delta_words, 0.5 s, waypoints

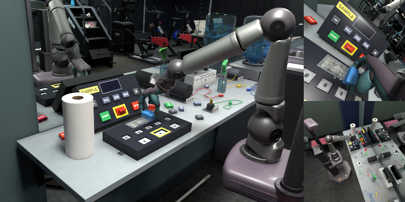R 13 451 1023, 0 100 0, -73 0 68, 55, tips 15 12 124, 24 81 126, 6 81 125, -10 41 63, -21 39 57. Base. Camera 514, 2 36 93, 100 -5 0

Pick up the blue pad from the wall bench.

R left 1 down 4 close 23t500514499i500492499m500493499r500500495l501500496 B500500500
